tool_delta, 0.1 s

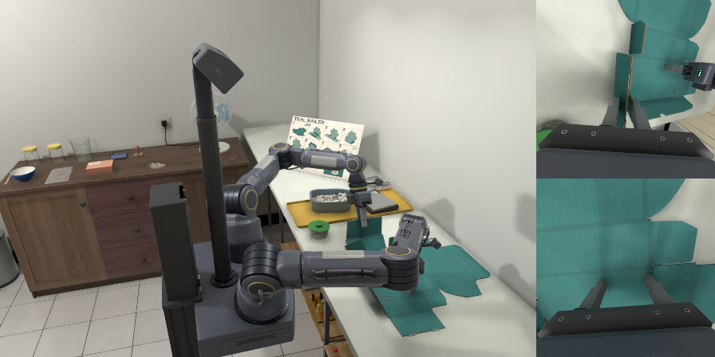R 425 920 1092, 1 100 0, 21 0 -98, 70. L 318 815 1308, 8 92 -39, 19 -40 -90, 22. Base. Camera 935, -2 43 90, 100 4 0

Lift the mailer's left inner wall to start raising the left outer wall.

R498500511500499500500 L501532502510500500499 B500500500
